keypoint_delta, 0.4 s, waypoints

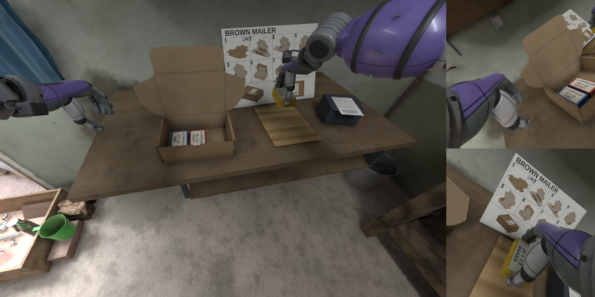R 205 299 521, 0 100 1, -6 -1 100, 77, tips 16 2 125, 21 93 126, 4 94 125, -13 94 121. L -304 260 340, 8 96 27, -9 27 -96, 36, tips 15 -21 124, 21 -72 125, 4 -72 125, -12 -73 121. Base. Camera 1249, 0 74 67, 100 0 0

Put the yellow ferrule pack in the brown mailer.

R401490404503499513498501483t500523499i500486501m500495499r500496500 L500500500501499504500501495t500499500i500500500m500500500r500500500 B500500500
